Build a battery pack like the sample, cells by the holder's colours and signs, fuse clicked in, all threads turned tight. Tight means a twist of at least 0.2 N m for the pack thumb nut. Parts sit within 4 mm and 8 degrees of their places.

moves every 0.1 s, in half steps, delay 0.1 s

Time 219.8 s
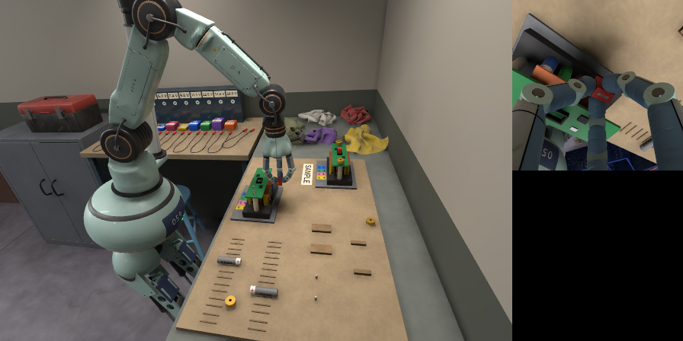C529 R507615445503600499490499401009t500489645i512507646m488506646e442497450

R427454538500514500500
R450482525500510500500t500502499m507499497
R471508514501506502500
R490518507
R497514504
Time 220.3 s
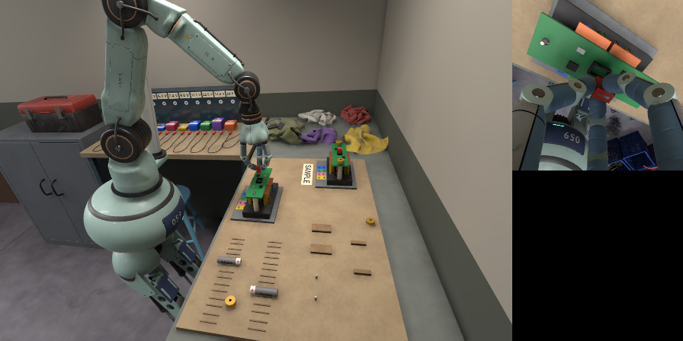C529 R493609452503600498481499402009t500490645i512507646m488507646e425489453

hold
R500502500
hold
hold
R499510498497502504500
R499520498496504504500
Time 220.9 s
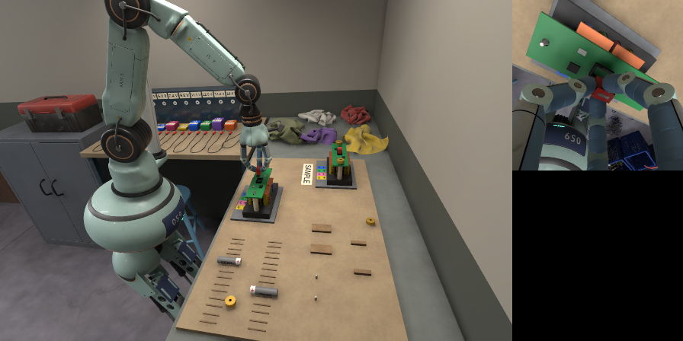C529 R493610452503600498481499402009t500490645i512507646m488507646e426489453

R500524500
R500522500
R499518498
R500514500
R500510500
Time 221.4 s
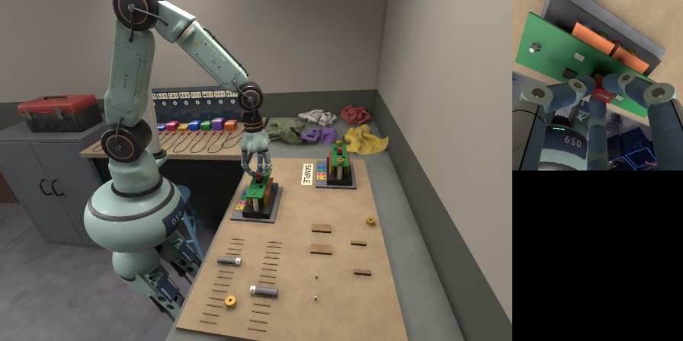C529 R493616452501600496479497402009t500490645i512507646m488507646e431491453

R500510500t500501500
hold
hold
hold
R500494500t500502499i493499497
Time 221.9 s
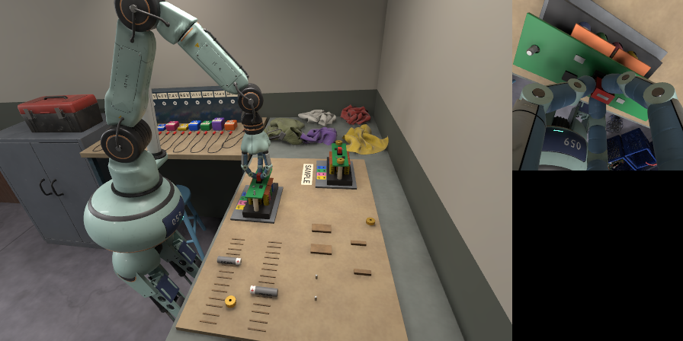C529 R493617452501600496479497402009t500489646i512506645m489506645e431492454

R500484500
R500478500
R500476500
R500486500i492498497
R500494500
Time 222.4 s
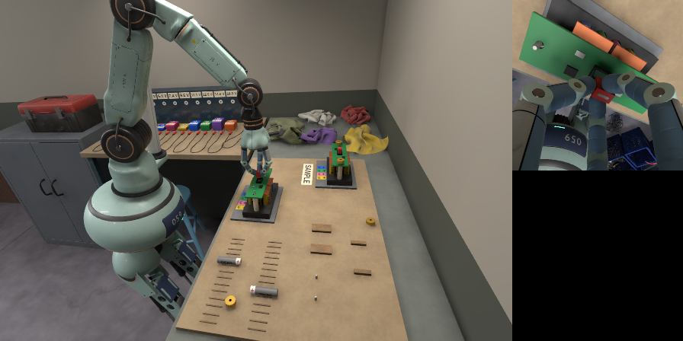C529 R493612452501600496479497402009t500489646i512507646m489507646e428490454

hold
R500500500
R500502500
R498508496506506499500
R497514495513512498500
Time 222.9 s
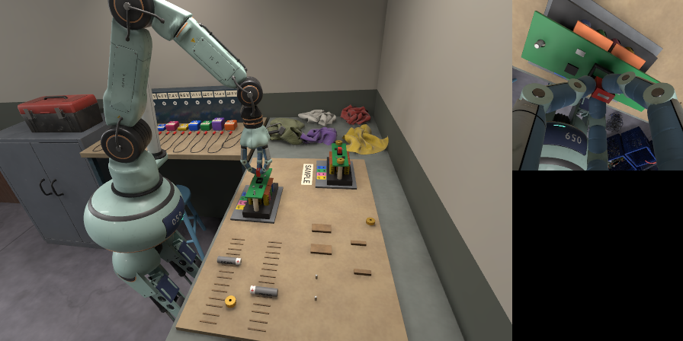C529 R493612452501600497478497402009t500489646i512507646m488507646e428490454

R498518496
R499518498
R501516502
R500514500
R500512500
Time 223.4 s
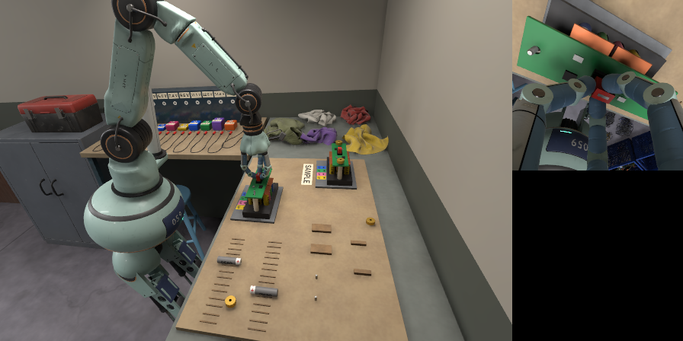C529 R493616451502600502474502404009t500489646i512506646m489506645e431491452

R498512501i493499497
hold
Rm506500498
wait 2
R500500500
hold
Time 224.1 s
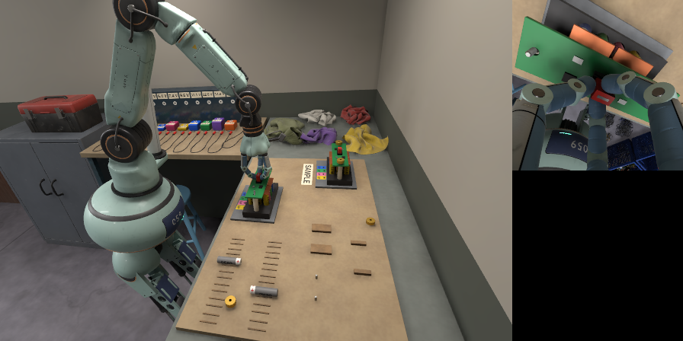C529 R493617451502600502474502404008t500489646i512506645m489506645e431492452

hold
hold
R500500500
hold
hold
